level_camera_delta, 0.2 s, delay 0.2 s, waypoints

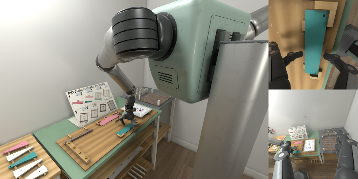R 463 -50 1072, -80 38 47, 55 14 82, 126, tips 0 -75 145, 23 74 147, 0 74 147, -23 74 147. L -42 584 835, -8 99 6, 79 10 -60, 53, tips 0 36 132, 23 -98 133, 0 -35 134, -23 -101 130. Base. Camera 611, 0 32 95, 100 -2 0

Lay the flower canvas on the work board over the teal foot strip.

R500501501500500500500 L500464500493500493501t500500500i500496496m500500500r500499499 B500500500
